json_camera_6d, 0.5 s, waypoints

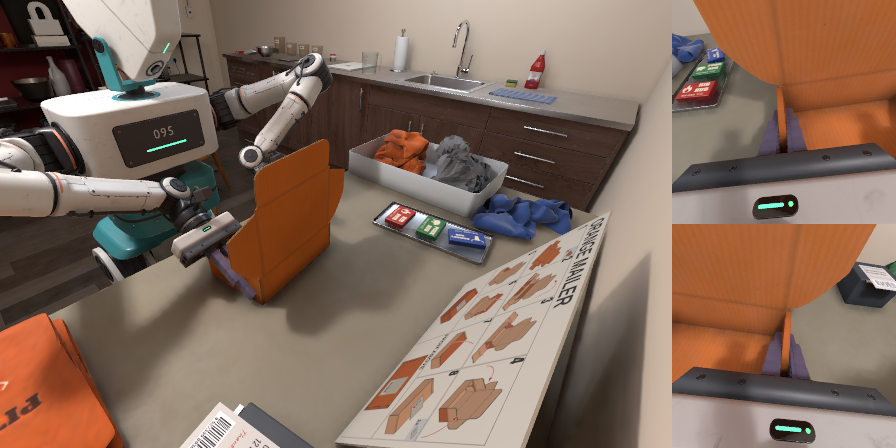R -167 133 623, 67 74 -4, -55 46 -69, 9. L -40 26 782, 67 74 -5, -55 46 -70, 9. Base. Camera 495, 2 -82 -57
{"right": {"position": [-0.167, 0.133, 0.623], "rotation": [0.493, -0.492, -0.718, -0.552, 0.461, -0.695], "gripper": 0.009}, "left": {"position": [-0.040, 0.026, 0.782], "rotation": [0.493, -0.494, -0.716, -0.551, 0.460, -0.696], "gripper": 0.009}, "base": [0.000, 0.000, 0.000]}

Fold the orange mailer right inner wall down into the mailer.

{"right": {"position": [-0.163, 0.132, 0.623], "rotation": [0.462, -0.520, -0.718, -0.554, 0.463, -0.692], "gripper": 0.044}, "left": {"position": [-0.036, 0.026, 0.782], "rotation": [0.456, -0.524, -0.720, -0.557, 0.462, -0.690], "gripper": 0.044}, "base": [0.000, 0.000, 0.000]}
